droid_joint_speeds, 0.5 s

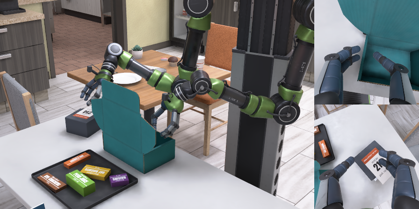R joints 70 3 117 58 -104 62, 371 -600 156, 55 -38 -74, -57 -82 0, 56, tips 0 -37 145, 12 36 147, -12 36 147. L joints -55 4 112 5 -61 120, 441 -192 141, 66 -10 -74, -16 -99 0, 30, tips 0 24 145, 12 -23 146, -12 -23 146. Torso joints 639. Base. Camera 1557 489 825, -78 -48 -40, -52 85 -1

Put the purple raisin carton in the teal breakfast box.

[0.00, 0.00, 0.00, 0.00, 0.00, 0.00, 0.55, 0.000, 0.000, 0.000, 0.000, 0.000, 0.000, 0.000, 0.000, 0.000, 0.17, -0.06, -0.29, 0.41, 0.27, -0.48, 0.81, 0.000, -0.004, -0.001, 0.000, 0.003, -0.002, 0.000, 0.003, -0.002, 0.000, 0.000, 0.000, 0.000]
